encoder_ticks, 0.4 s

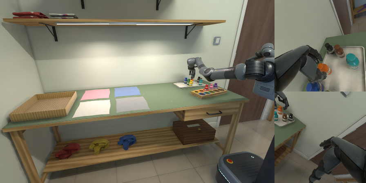R joints 29 61 -8 133 55 -100 48, 520 -250 205, 0 0 -100, 100 0 0, 96, tips 17 -13 122, 29 106 123, 6 107 125, -18 107 121. L joints 63 29 -25 52 61 -70 -23, 772 187 75, 0 -1 -100, -76 64 -1, 39, tips 17 -19 123, 26 -74 124, 6 -75 124, -13 -40 67. Torso joints 530. Base. Camera -601 1061 489, 92 -16 -36, -17 -98 -2
2383,2745,1960,3562,2679,912,2596,96,17,-13,122,29,106,123,6,107,125,-18,107,121,2762,2375,1765,2641,2745,1250,1785,39,17,-19,123,26,-74,124,6,-75,124,-13,-40,67,530,0,0,2048

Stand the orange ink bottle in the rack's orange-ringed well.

2383,2745,1961,3562,2679,912,2596,96,17,-13,122,29,106,124,6,107,125,-18,107,121,2762,2375,1765,2642,2745,1250,1786,30,17,-24,123,26,-70,124,6,-71,124,-13,-40,67,530,0,0,2048
